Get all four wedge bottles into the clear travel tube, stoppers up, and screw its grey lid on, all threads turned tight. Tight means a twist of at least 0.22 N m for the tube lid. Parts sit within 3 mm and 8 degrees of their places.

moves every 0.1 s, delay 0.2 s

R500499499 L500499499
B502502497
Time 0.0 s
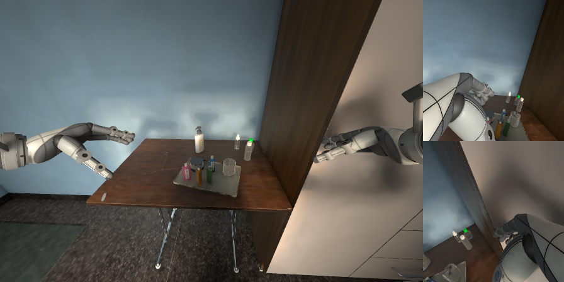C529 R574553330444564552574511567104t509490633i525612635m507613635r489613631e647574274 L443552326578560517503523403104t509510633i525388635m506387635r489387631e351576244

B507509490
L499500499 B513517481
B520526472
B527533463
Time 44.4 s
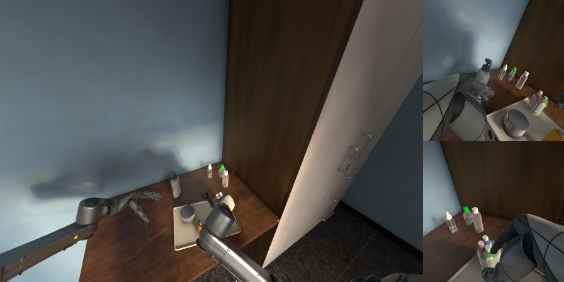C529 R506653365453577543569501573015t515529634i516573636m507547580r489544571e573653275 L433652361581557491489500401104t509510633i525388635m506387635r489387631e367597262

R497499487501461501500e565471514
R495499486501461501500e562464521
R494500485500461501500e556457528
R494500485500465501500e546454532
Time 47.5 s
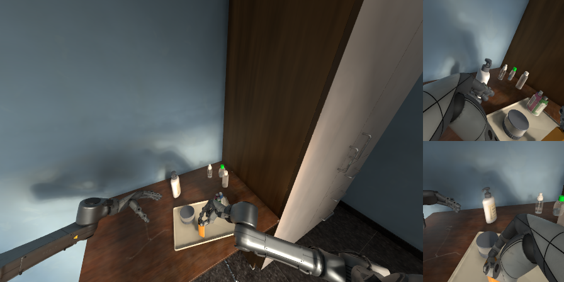C529 R490655349436575485476500597002t516537634i517562635m507547576r489544568e606633290 L433652361581557491489500401104t509510633i525388635m506387635r489387631e367597262

R506439504500510500500t501516495i502485495m500500497r500500497e497486526
R511445510500517500500t501516494m500500497r500501497
R521463522500523500500t501516495i503484494m500500497r500501497
R530482533500526500500t501516495m500500497r500501497
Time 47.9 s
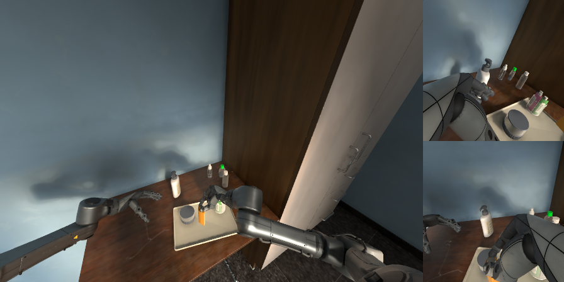C529 R492630351435576494490500600002t516537634i517563635m507547573r489544564e605628300 L433652361581557491489500401104t509510633i525388635m506387635r489387631e366597262

R534497538500527500500t501515495m500500497r500501497
R535504539500527500500t501516495m500501497e491508497
R534509540500526500500t501516495r500501499e491507498
R533512539500524500500t501516495r500501499e491507499
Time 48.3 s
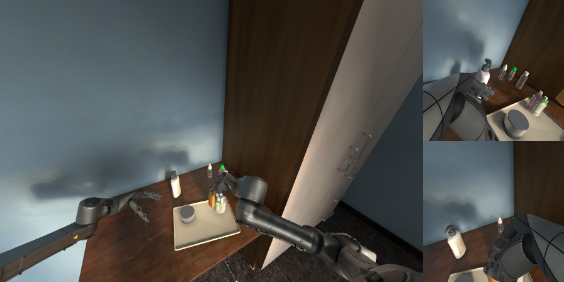C529 R506627368437575518528500596002t516537634i518562635m507548569r489545561e602630299 L433652361581557491489500401104t509510633i525388635m506387635r489387631e366597262

R526515530501518499500t501516494e492506498
R518515520501511499500t501516494
R509509510t501516494
R504503503500502500500t501516495
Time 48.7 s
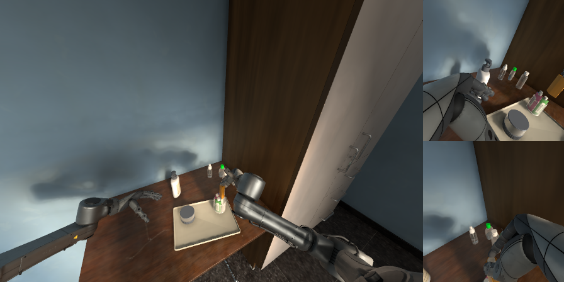C529 R517632381444575534552500586002t516537634i518562635m507549568r489546560e600633298 L433652361581557491489500401104t509510633i525388635m506387635r489387631e367597262

Rt501516495
Rt501516495
R500501499500501499500t501516495
R499506499500504499500t501516495
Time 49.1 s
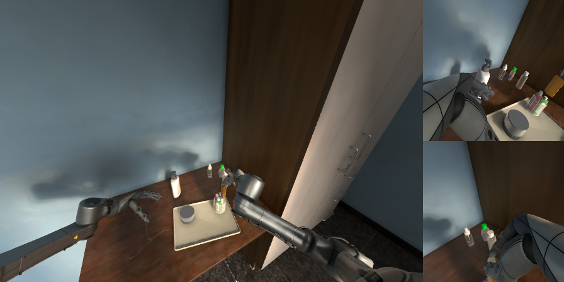C529 R518633383444575535553500585002t516537634i518562635m507549568r489546560e600633298 L433652361581557491489500401104t509510633i525388635m506387635r489387631e366597262

R498512500499506499500t501516495
R498517500t501516495
R499519499500502500500t501516494i502485494
R501518498t501516494
